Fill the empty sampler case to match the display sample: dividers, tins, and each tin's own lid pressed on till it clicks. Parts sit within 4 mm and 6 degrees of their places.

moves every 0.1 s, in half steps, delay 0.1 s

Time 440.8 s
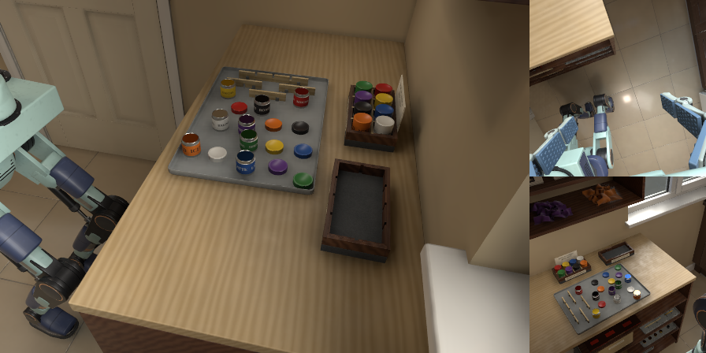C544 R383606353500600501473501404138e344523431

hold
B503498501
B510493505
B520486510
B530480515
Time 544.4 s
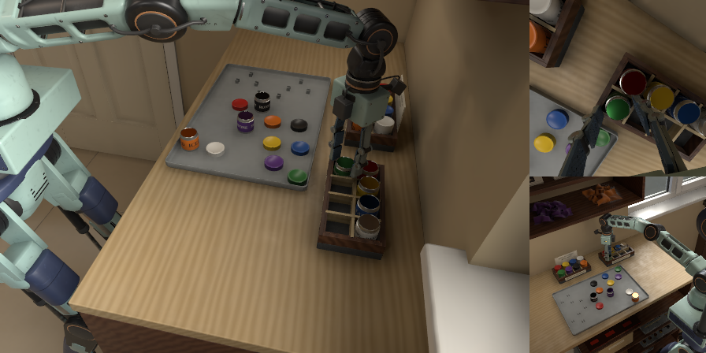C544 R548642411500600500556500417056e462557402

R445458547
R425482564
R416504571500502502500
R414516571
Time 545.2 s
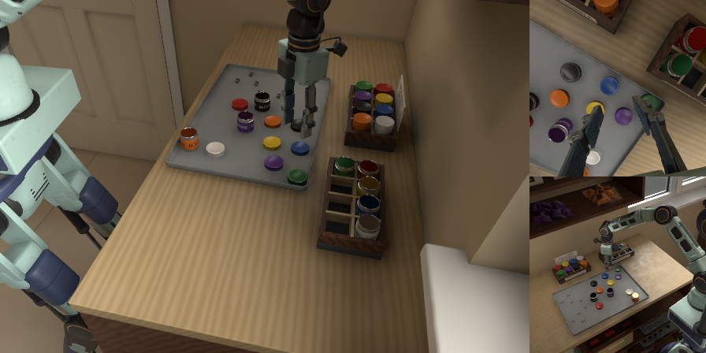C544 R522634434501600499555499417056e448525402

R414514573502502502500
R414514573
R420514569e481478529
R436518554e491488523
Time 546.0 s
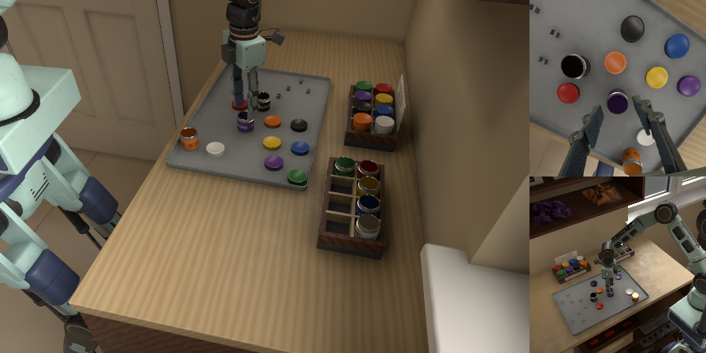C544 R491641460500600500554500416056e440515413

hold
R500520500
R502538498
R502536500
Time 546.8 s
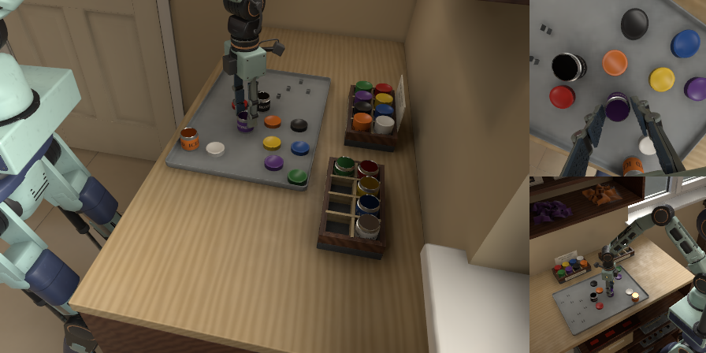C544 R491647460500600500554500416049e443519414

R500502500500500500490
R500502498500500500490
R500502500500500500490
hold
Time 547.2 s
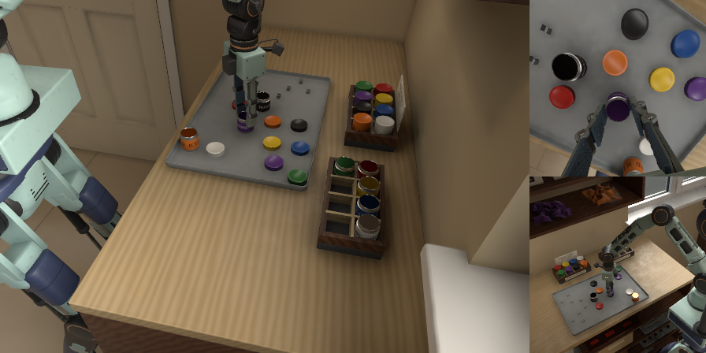C544 R491647460500600500554500416042e443519414

hold
hold
R506478485
R516456466
R530458436
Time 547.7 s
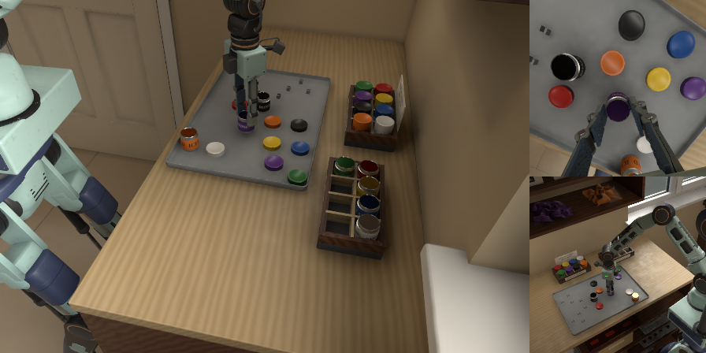C544 R492644458501600500554499416042e443518414

R542478414
R548490403
R548492403
R548492403e505516445
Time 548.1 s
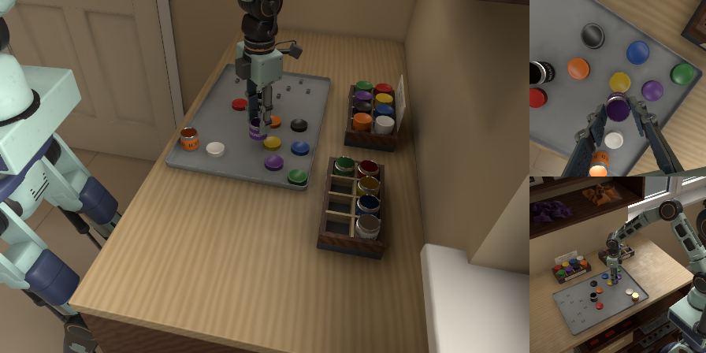C544 R501640440500600500554500416042e441516404

R546492403498498500500
R548490403
R548492403
R550492403
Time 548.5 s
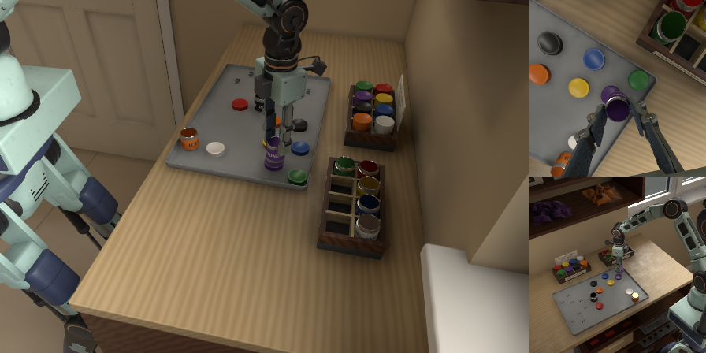C544 R511638419500600500555500417042e442520392

R553492409
R570490429
R588490449
R599492473
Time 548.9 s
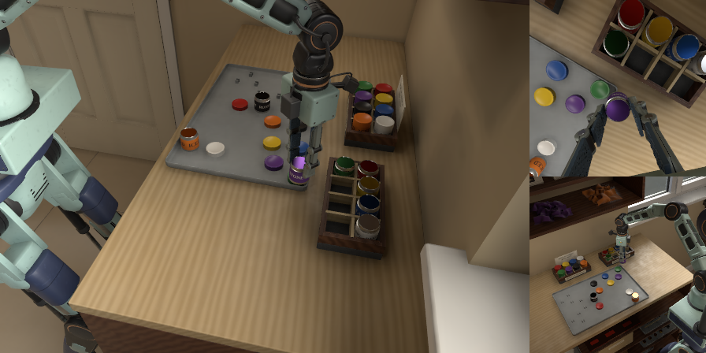C544 R525636401499600500555501417042e446528385

R599494488
R578498496
R552504499
R528504500
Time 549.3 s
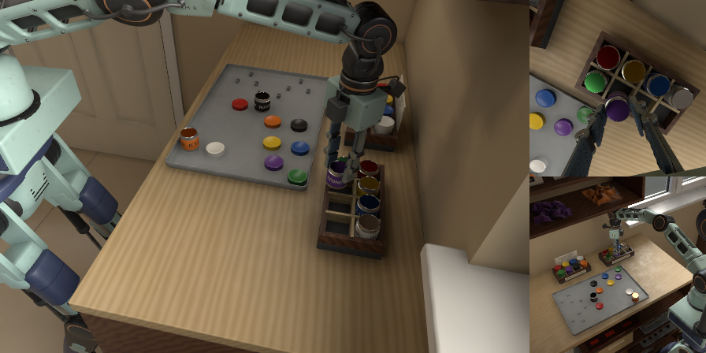C544 R543635398499600500555501416042e457547391

R510502501500498498500
hold
hold
R500510502
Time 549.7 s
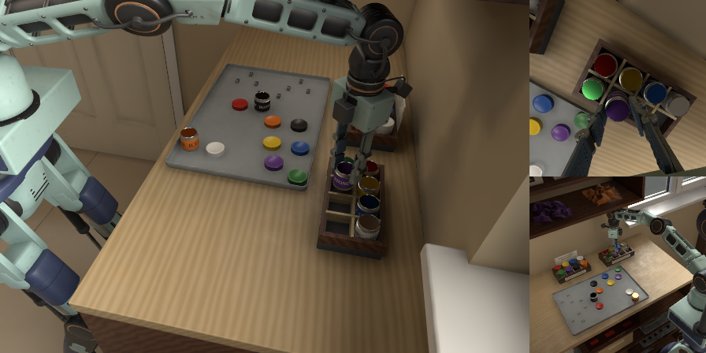C544 R546635398500600500556500417042e459551393

R500518502
R500528500
R500528500
R500526500
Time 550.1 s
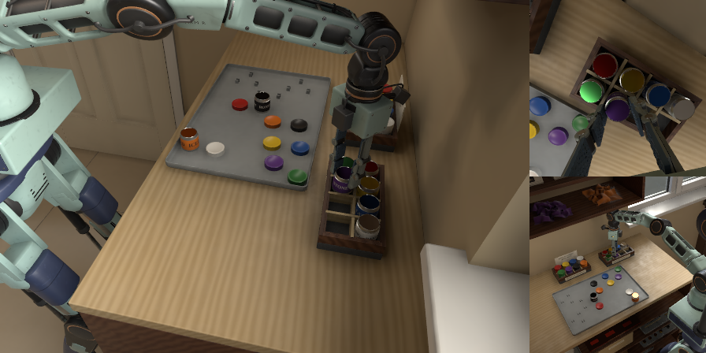C544 R546640398500600500556500417042e459553393

R500520500
hold
hold
hold
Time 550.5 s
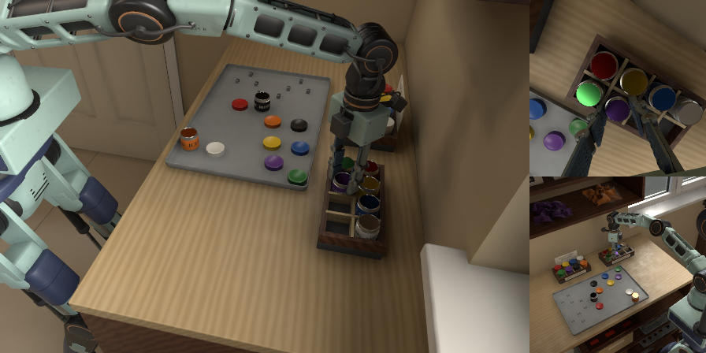C544 R546643398500600500556500417042e460554393

R500500500500500500514
hold
hold
hold
R500496500
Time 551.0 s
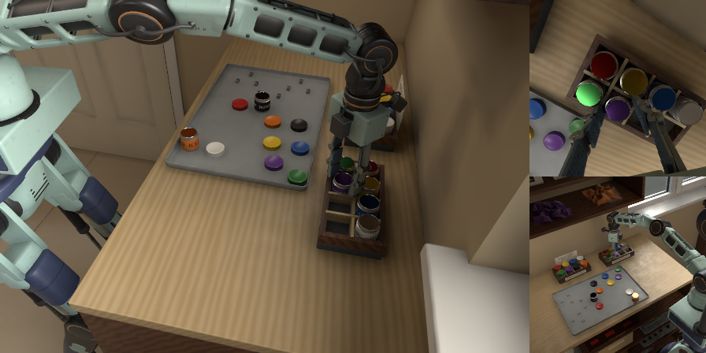C544 R546643398500600500556500417055e460554393

R498470502
R495444511
R481446539
R465470571e478438505
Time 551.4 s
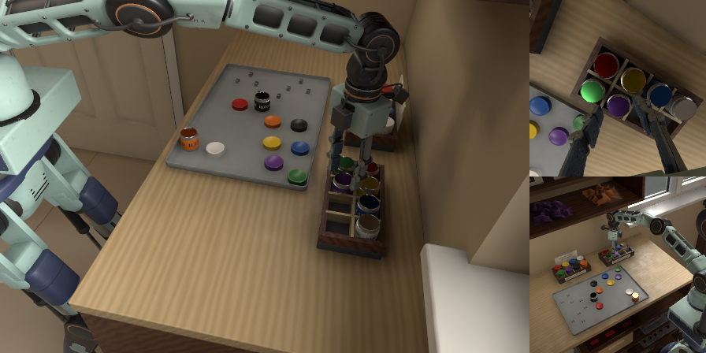C544 R545637399500600500556500417056e459551393

R455492588
R453502593
R451508595
R451508595
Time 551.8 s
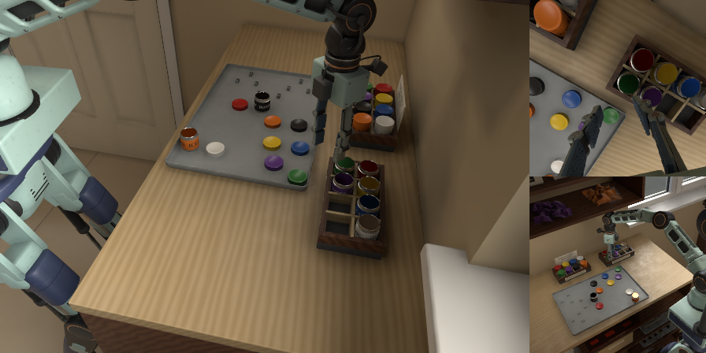C544 R537634416501600500556499417056e454538396

R451508593
R451508595
R451508595
R453508595
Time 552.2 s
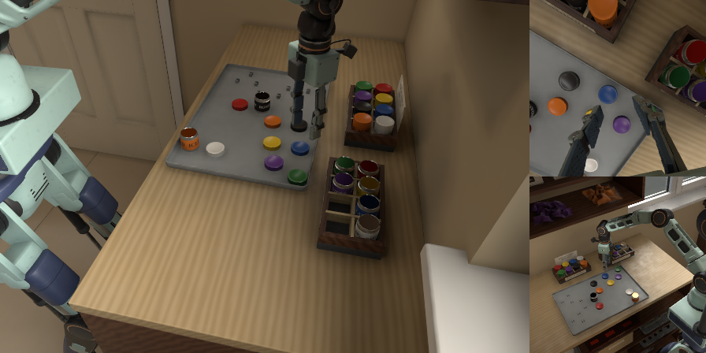C544 R526635437500600499556499417056e452531404

R451508593e495490537
R453508593
R451508595
R451508595
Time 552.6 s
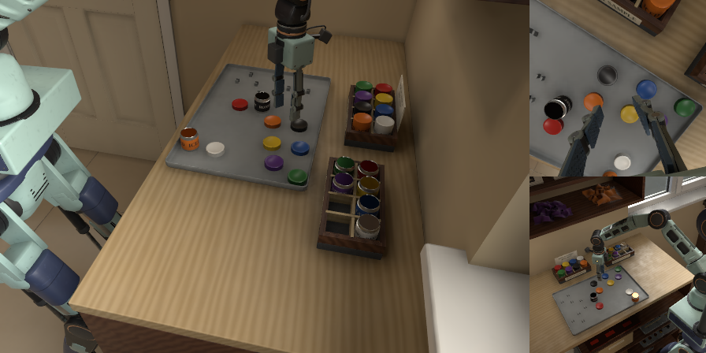C544 R515637457500600499556499417056e450528413

R451508595
R455508590
R463512573
R474516550
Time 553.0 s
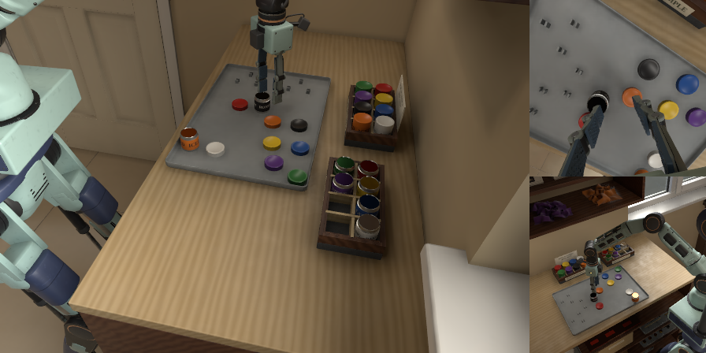C544 R505639477500600499556499417056e448527424

R489510522
R497504506
hold
hold
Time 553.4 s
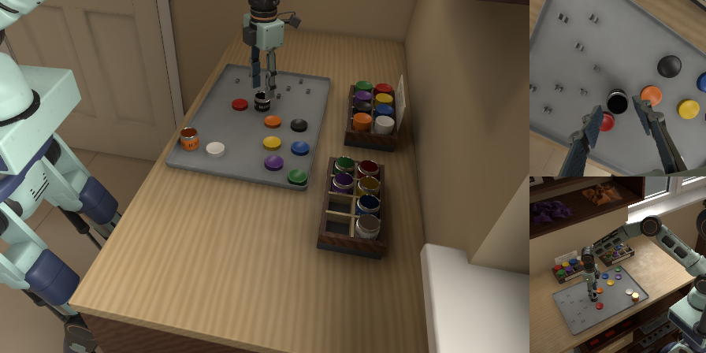C544 R502641484500600499556499417056e448528429

R502520500
R502538500
R500536500
R500516500502500500460
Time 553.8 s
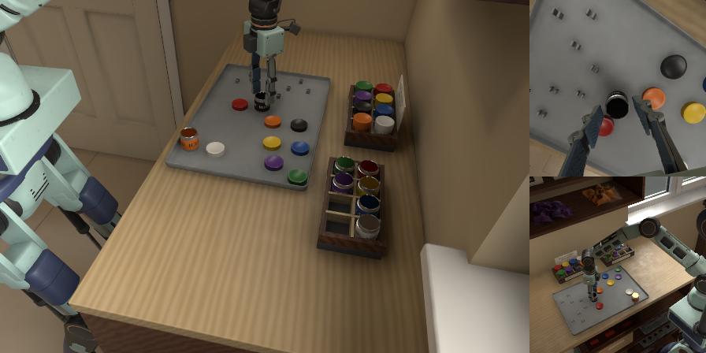C544 R502646484500600499556500417056e449531429

R498506500502500500460
R500504500500500500460
R500502500500500500460
R500502500500500500490
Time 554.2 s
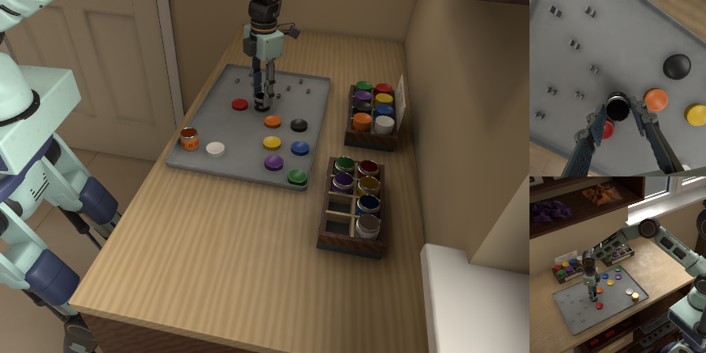C544 R502648484500600500556500417043e450532429

R500502500500500500490
R500502500500500500490
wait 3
R504478483
R509456463
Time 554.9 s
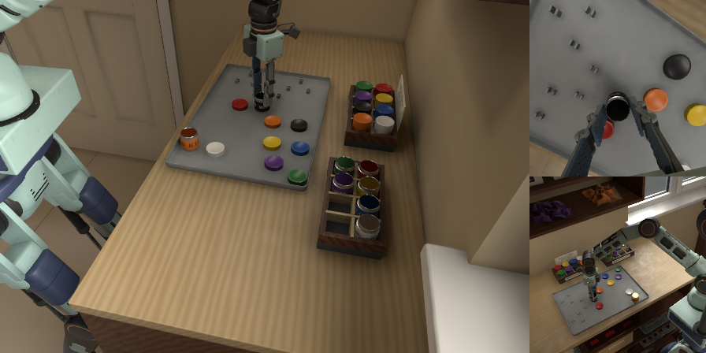C544 R502648484500600500556500417042e450531429

R516460432500500500500e494472448
R523480408
R527492396
R525492394
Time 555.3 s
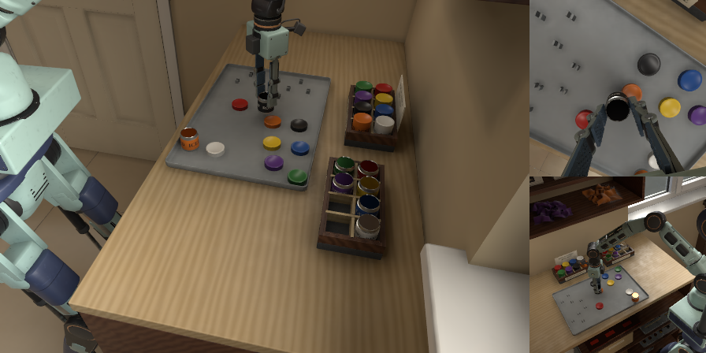C544 R505641470500600500556500417042e448526419

R523494394
R525492392498500500500
R527494392
R525494394
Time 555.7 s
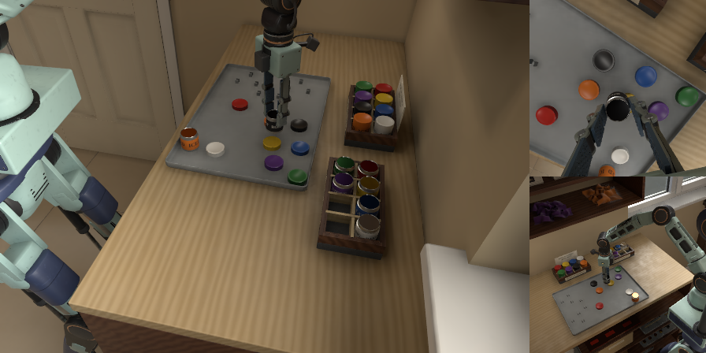C544 R510639447500600500556500417042e447523407

R525494394e495504442
R525492392e495506442
R525494394e495508448
R527494394e494510452
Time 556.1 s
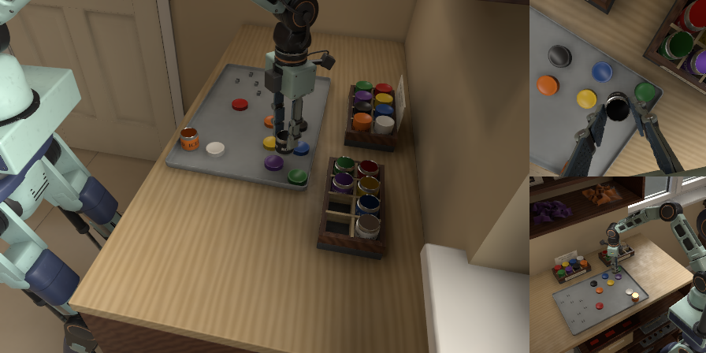C544 R516638424500600500556500417042e445524394

R525492394e496514454
R527492394e496518456
R536492399e505528461
R549492411
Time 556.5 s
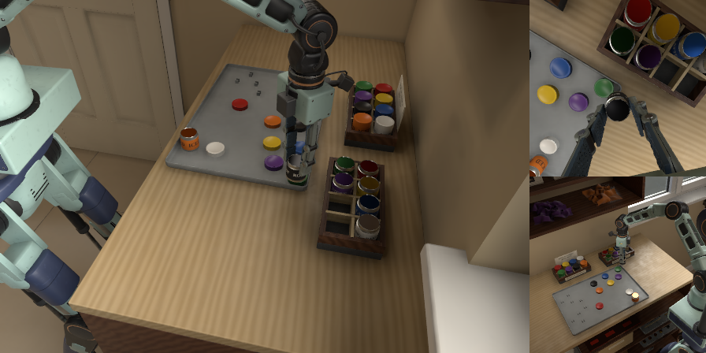C544 R521636404500600501556500417042e445527384

R572494434
R589496457
R576500480
R551506492
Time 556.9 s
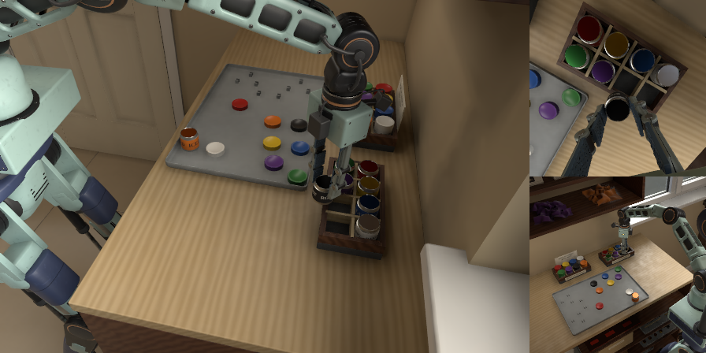C544 R536635386499600501556501417042e452541382

R526504497
R508502501498500498500
hold
hold
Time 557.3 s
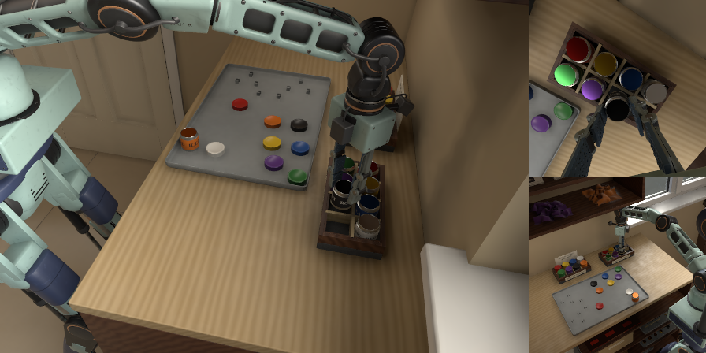C544 R543636385500600500556500417042e456549386

R500508500
R500518500
R500526502
R500530502
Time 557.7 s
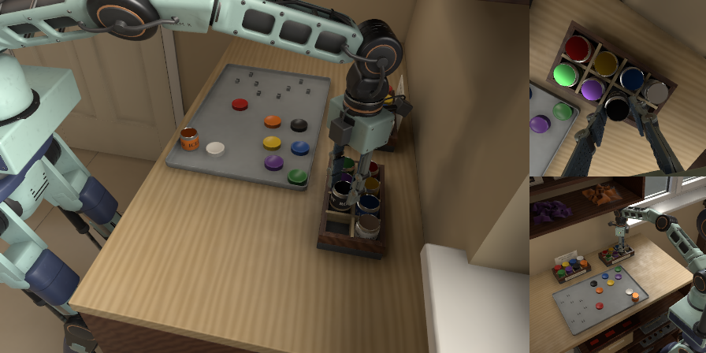C544 R543637385500600500556500417042e457550386

R500526500
R500520500
R500510500
hold
